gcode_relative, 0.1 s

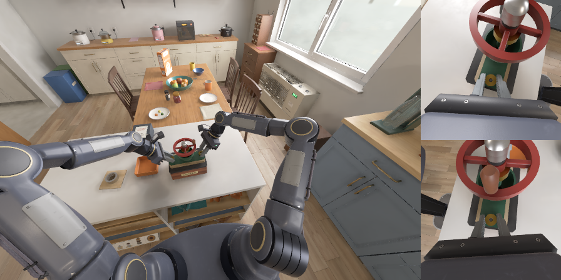R 513 -69 122, -13 54 -83, 97 23 0, 25. L 511 89 123, 13 -54 -83, -97 -24 0, 24. Base. Camera 51 -17 720, 66 -15 -73, -22 -98 0

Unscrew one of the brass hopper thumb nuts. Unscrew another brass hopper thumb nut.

T1 G91 G1 X0.0 Y0.0 Z0.1 A-0.1 B0.0 C9.4 S17.1
T2 G91 G1 X0.1 Y-0.2 Z0.0 A0.1 B0.0 C9.6 S14.6
